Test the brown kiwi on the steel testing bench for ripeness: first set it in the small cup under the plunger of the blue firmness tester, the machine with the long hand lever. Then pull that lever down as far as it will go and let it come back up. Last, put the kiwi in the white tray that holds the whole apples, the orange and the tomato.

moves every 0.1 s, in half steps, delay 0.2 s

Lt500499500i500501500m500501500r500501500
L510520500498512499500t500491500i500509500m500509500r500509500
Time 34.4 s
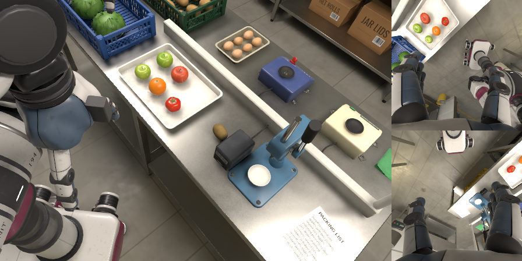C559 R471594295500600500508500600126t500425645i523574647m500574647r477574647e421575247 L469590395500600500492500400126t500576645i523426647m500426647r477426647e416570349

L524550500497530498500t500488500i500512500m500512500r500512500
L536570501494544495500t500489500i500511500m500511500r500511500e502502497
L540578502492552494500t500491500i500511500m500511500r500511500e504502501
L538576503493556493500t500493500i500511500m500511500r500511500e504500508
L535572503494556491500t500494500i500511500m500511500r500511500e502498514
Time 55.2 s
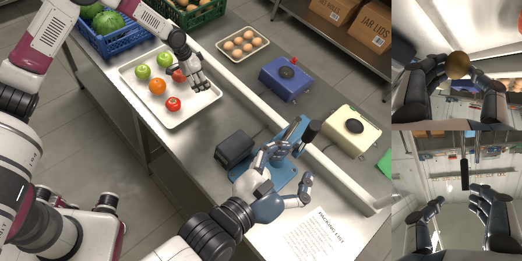C559 R561621304576511564435500576047t500467645i523532646m500532646r477532646e452602223 L523710435549587493489514598041t500529645i523474646m500470647r477476645e436608421

L493506520
hold
hold
hold
L504518501502502501500
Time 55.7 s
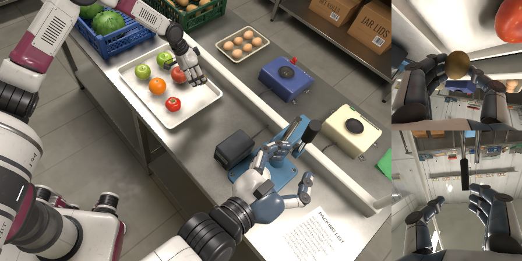C559 R561621304576511564435500576047t500467645i523532646m500532646r477532646e452602223 L521711440549587493489513599041t500529645i523474646m500470647r477476645e434611424

L507538500503504502500
L510556500502506504500
L510560500502508504500
L506554499500508503500
L503540500t500492498i500504499m500509498r500502500
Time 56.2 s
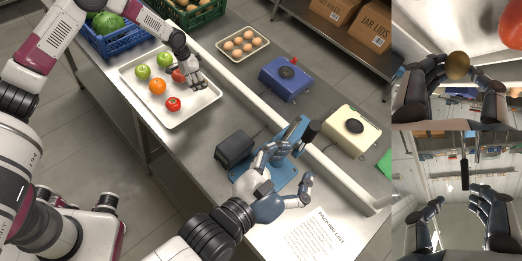C559 R561621304576511564435500576047t500467645i523532646m500532646r477532646e452602223 L523720440547588493492512599041t500529645i523474646m500470647r477476645e437616425

L503526500t500497500i500501500m500503500r500501500
L501518498t500501500i500499500m500499500r500499500
L500510500t500502500i500498500m500498500r500498500
Lt500503500i500497500m500497500r500496500
Lt500504500i500496500m500496500r500495500
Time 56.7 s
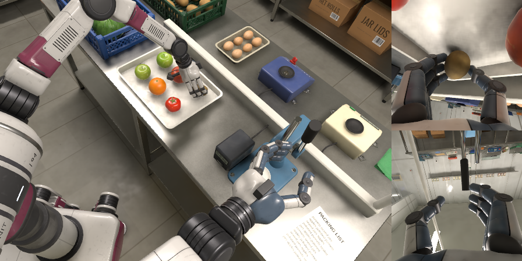C559 R561621304576511564435500576047t500467645i523532646m500532646r477532646e452602223 L524729440546589492495512599045t500531645i523473646m500468647r477475646e441624427

Lt500510500i500490501m500491500r500489501
Lt500508500i500490501m500494500r500490501
hold
Lr500496500
L497492500
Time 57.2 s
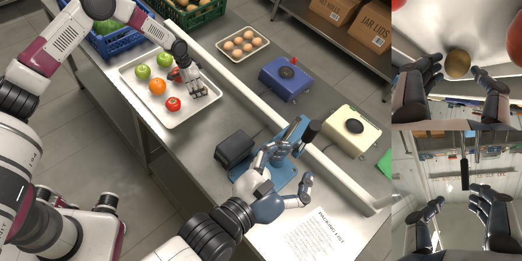C559 R561621304576511564435500576047t500467645i523532646m500532646r477532646e452602223 L524729440546588492495512599061t500539645i523463647m500461647r477463647e441624427

L492476501
L478454504r500499500
L461432506e460438493
L446418510
L437412511
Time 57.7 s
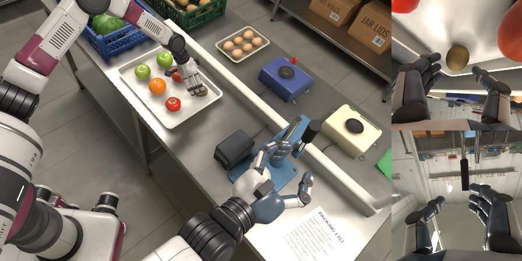C559 R561621304576511564435500576047t500467645i523532646m500532646r477532646e452602223 L521722441546588492495512599062t500540645i523462647m500461647r477461647e438620427

L433418511
L433426511
L441442509e452446478
L455458507e483450465
L472476504e502464467
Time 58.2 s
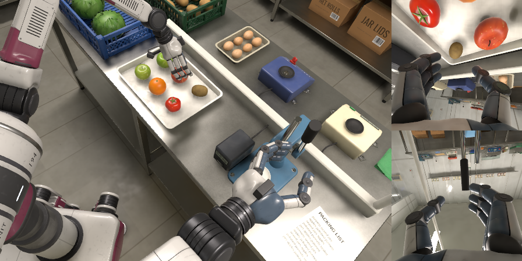C559 R561621304576511564435500576047t500467645i523532646m500532646r477532646e452602223 L503700444547588492495512599062t500540645i523462647m500461647r477461647e418600424

L488490503
hold
hold
hold
hold
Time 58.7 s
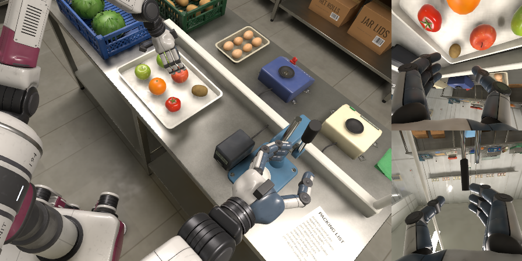C559 R561621305576511564435500576047t500467645i523532646m500532646r477532646e452602223 L499697445546588492495512599062t500540645i523462647m500461647r477461647e418595419

hold
hold
hold
hold
hold
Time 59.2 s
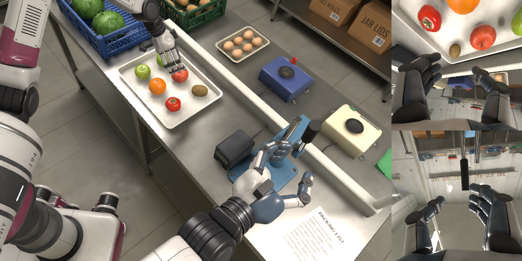C559 R561621304576511564435500576047t500467645i523532646m500532646r477532646e452602223 L499697445546588492495512599062t500540645i523462647m500461647r477461647e418595419

hold
hold
hold
hold
hold
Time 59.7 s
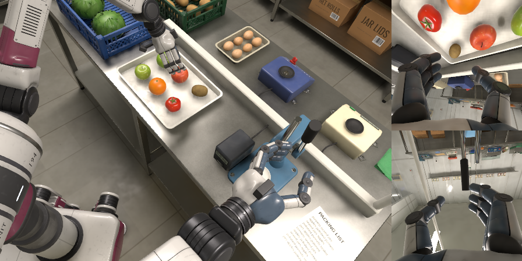C559 R561621304576511564435500576047t500467645i523532646m500532646r477532646e452602223 L499697445546588492495512599062t500540645i523462647m500461647r477461647e418595419

done
